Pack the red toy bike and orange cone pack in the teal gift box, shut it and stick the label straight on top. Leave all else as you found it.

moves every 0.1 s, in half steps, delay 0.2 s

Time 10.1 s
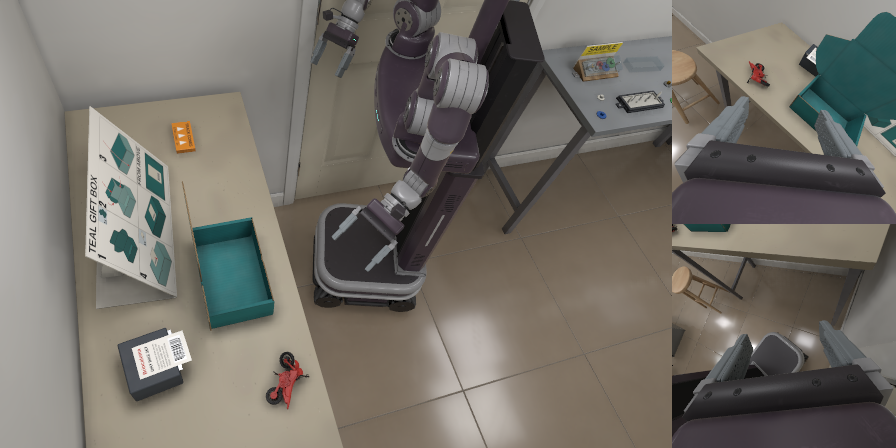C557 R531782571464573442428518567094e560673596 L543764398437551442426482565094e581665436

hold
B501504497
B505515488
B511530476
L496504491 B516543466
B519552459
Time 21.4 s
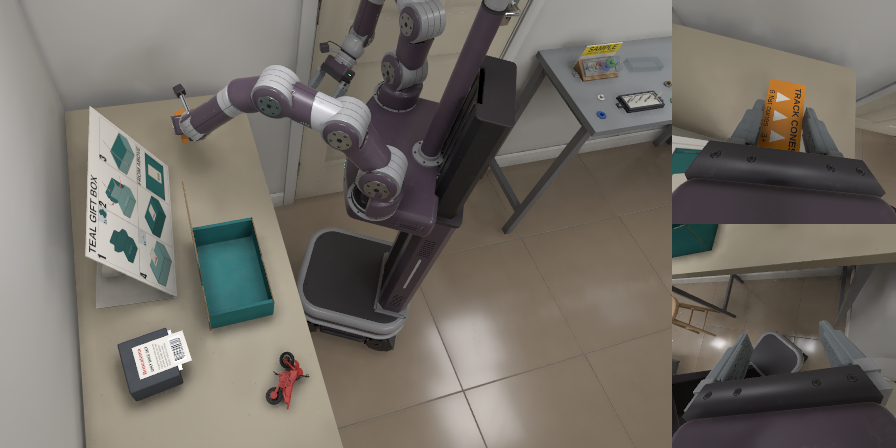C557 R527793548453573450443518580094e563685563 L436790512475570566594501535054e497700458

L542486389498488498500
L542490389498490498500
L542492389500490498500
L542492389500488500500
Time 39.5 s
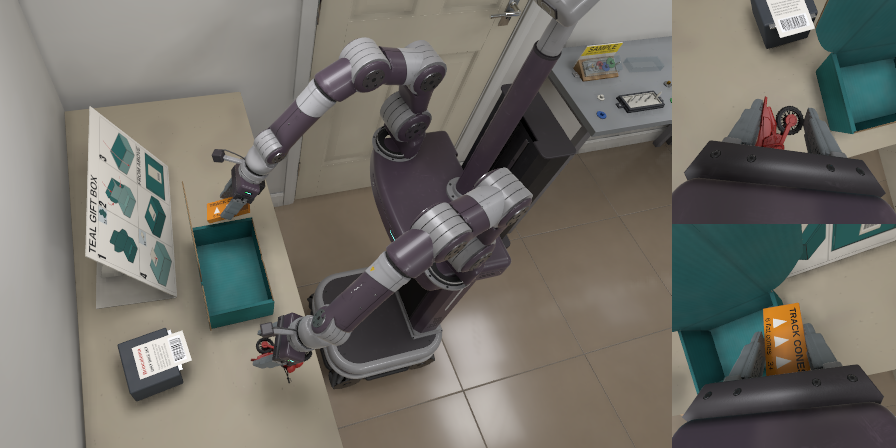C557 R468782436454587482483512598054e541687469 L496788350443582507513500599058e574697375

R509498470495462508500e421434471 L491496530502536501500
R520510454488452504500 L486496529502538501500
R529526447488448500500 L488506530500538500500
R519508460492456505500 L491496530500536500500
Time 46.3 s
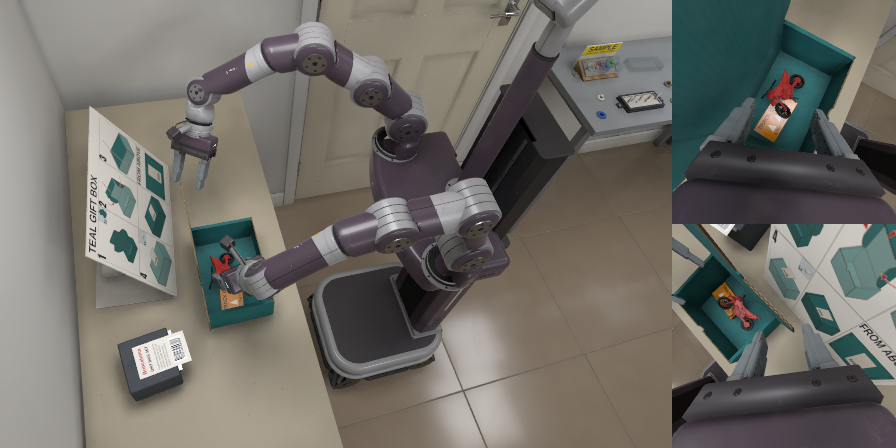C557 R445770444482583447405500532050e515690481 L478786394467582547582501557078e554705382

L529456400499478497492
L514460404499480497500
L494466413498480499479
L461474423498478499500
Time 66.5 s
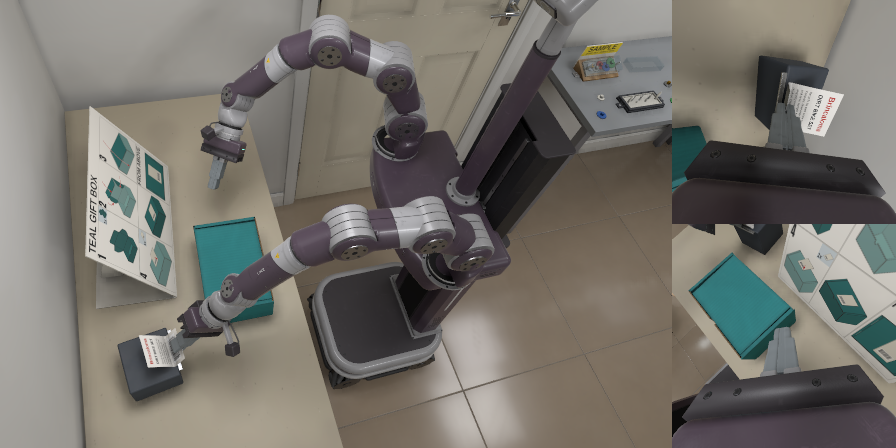C557 R459776447476573436406500535000e523688486 L449798352440575473431434469000e535708379

L516500508500506500500
L527470513498514511500
L540442516494520520500
R506496502 L546430518491522525500
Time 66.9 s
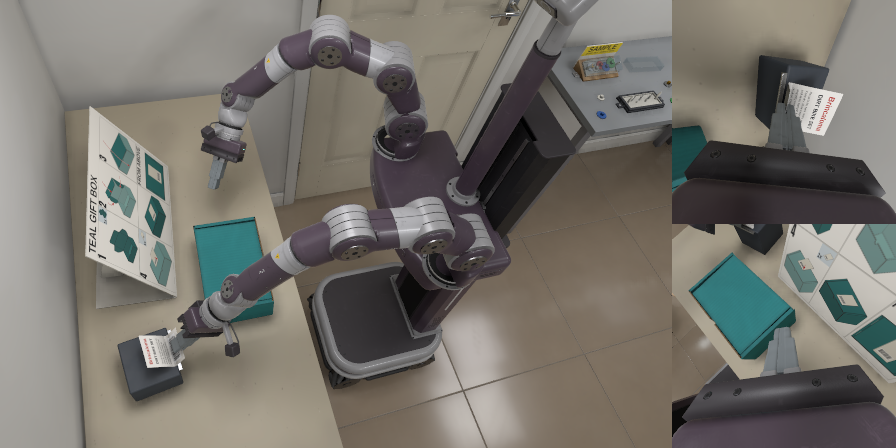C557 R459776447476573436406500535000e523688486 L449798352440575473431434470000e535708379

L544440521492520528500
L535458520492512531500
L529472514492504535500
Re496498500 L531480515490502538500e513462506
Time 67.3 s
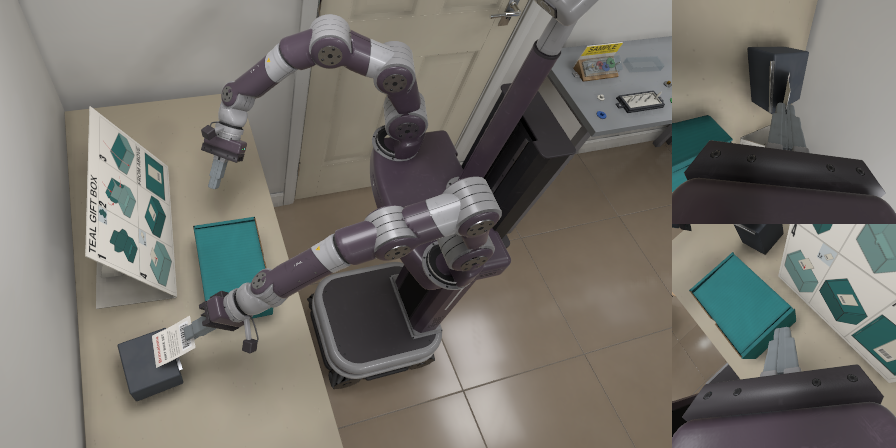C557 R460776447477573436406500535000e523688486 L457786356424562479440422484000e558714383

L533476519490506548500e497446498
L532474539492516557500
L534488555498518544500e487478499
L536494559499514523500e480468506
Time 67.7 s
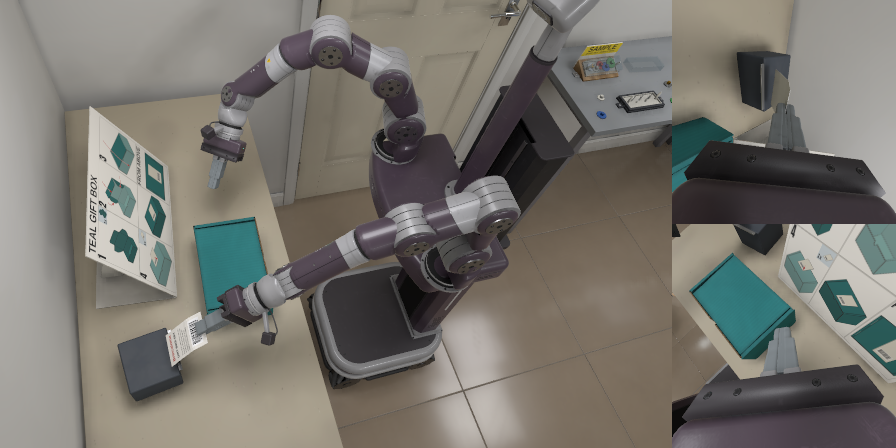C557 R459775447476573436406500535000e523687486 L463781357416545469456411489000e566713387

Re496496500 L533494578e472454518
L530506593e491476530
Re504510500 L527508598e473474542
L525500602e488486552
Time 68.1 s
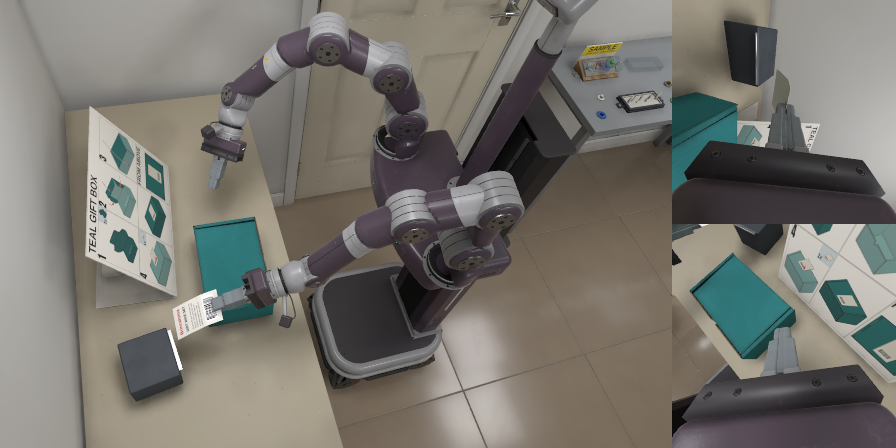C557 R459776447477573436406500535000e522687485 L470779371408527472473404493000e564707391

R497506482e503508499 L526504604e486490560
R491524447e482524472 L526506607e496498562
R484534414e471528453 L525504606e497500564
R481544400 L526508604e499506564
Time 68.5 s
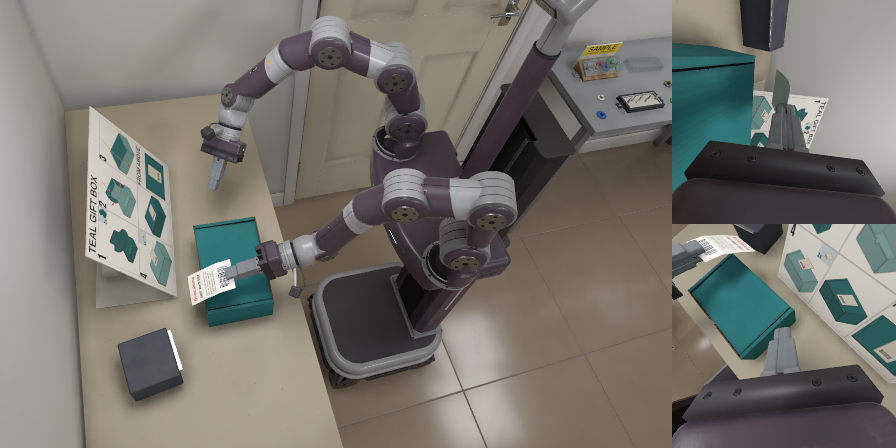C557 R459777446477573436406500535000e523689485 L475781392407527475474404493000e562704401

R485536416e486526467 L521504585e493504555
R495518456499502502500 L513500546500502504500e485498535
R500500486 L507498514e477494521
Le475496513
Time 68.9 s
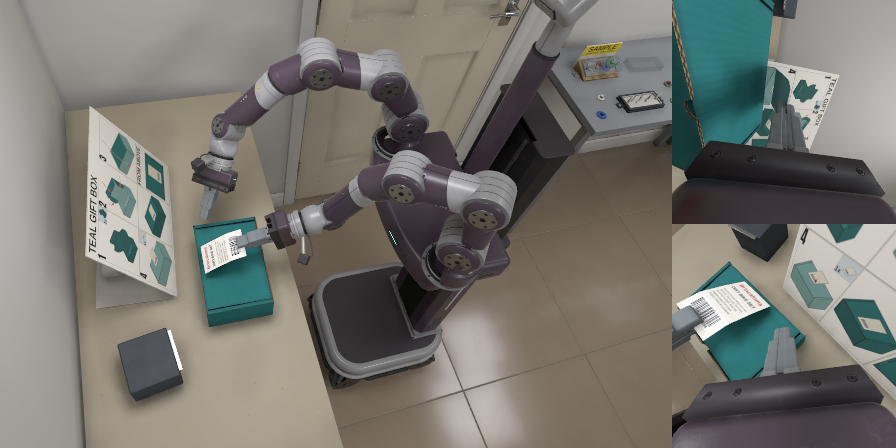C557 R455785428477574436406501535000e518696475 L479782412408529475472404493000e565706412

Le475496513
Le477496514
L503498499
Re500500500 Le529530488
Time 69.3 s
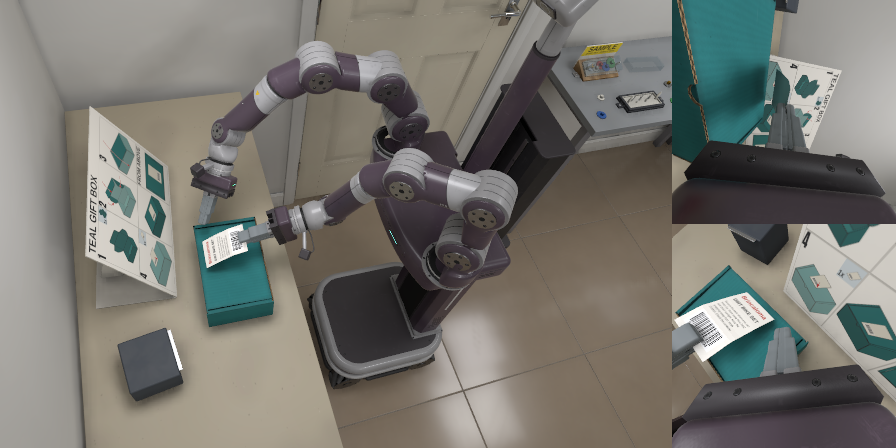C557 R455785426476573436406500535000e517696474 L479782414407529476472404493000e566706413

L503496499500500500500
R500498500 L498496499501500498500 B499500500
R494498498 L494498498 B497500500
R489498498 L492500497 B495501500
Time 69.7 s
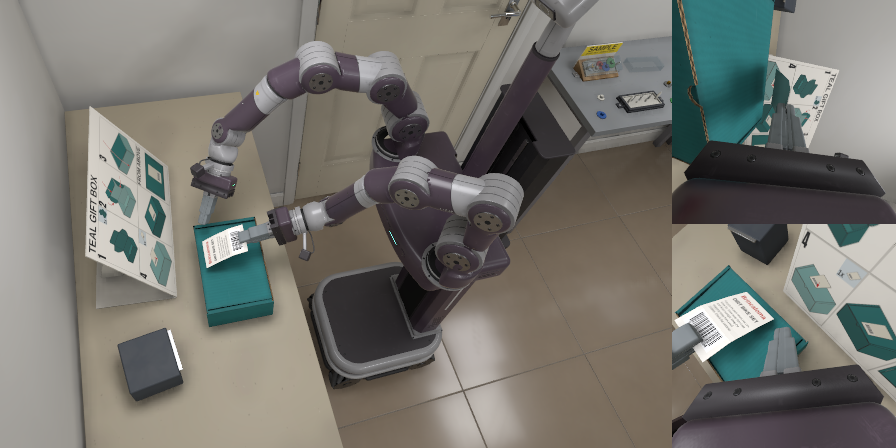C557 R455785426476573436406500535000e517696474 L480782414407527476473404494000e569709411

R488496497 L488498497 B493501500
R486498496 L484496495 B491501500
R482500495 L480498494 B489501500
R476498497 L477498495 B487501500
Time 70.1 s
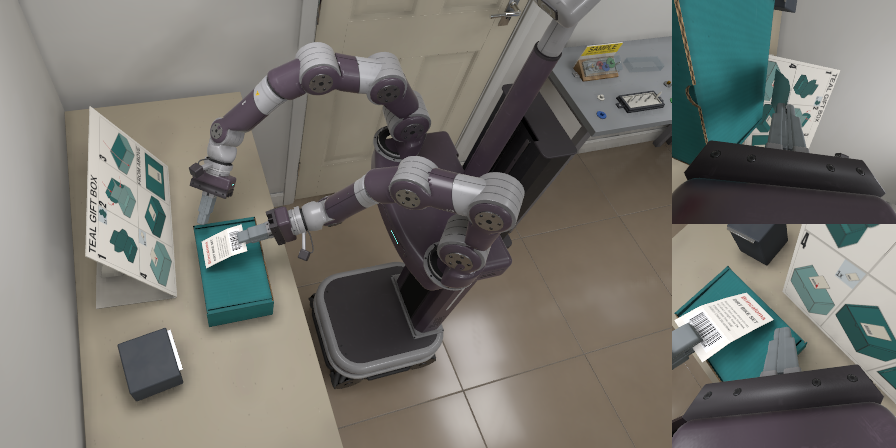C557 R454785426476573436406500535000e518697474 L479782414407528476473404493000e570709411

R474498495 L474498495 B486502501
R472498496 L472496496 B485502501
R470498495 L471496493 B484502500
R468498494 L471498493 B484502500
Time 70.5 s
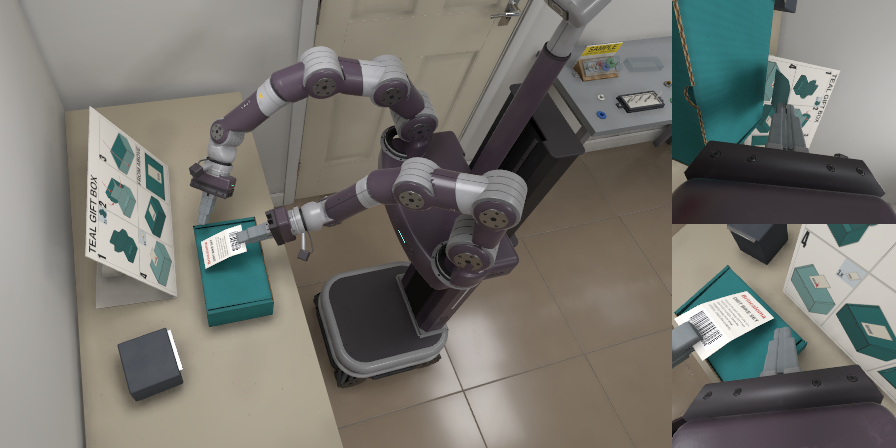C557 R454785426476573436406501535000e520700475 L479782414407528476473404493000e572711412

R470498495 L470498495 B483502500
R470498495 L470498495 B483501500
R470498495 L473498494 B484501500
R472498496 L473498494 B485502501
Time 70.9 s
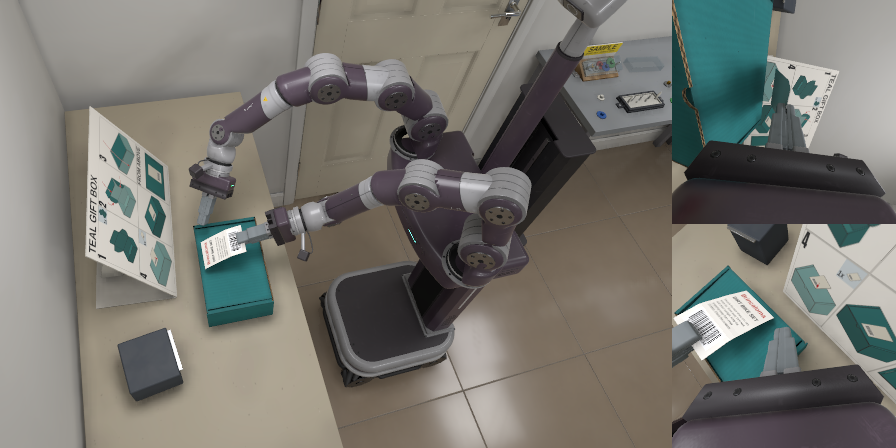C557 R454785426477573436406501535000e523705475 L479782414407528476473404493000e575713413

R474500495 L473498494 B486502501
R477498495502500501500 L478498493 B488502500
R482498495 L482496495 B489501500
R483498496 L485498497 B491501500
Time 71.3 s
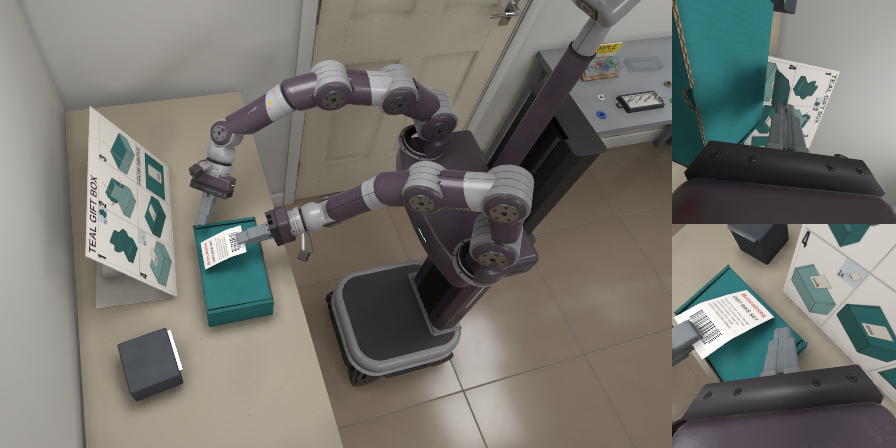C557 R454785426477573436406500535000e526710475 L479782414407528476473404493000e578715413

R488498497 L489498498 B493501500
R492498497 L492498497499500502500 B495501500
B497500500
hold
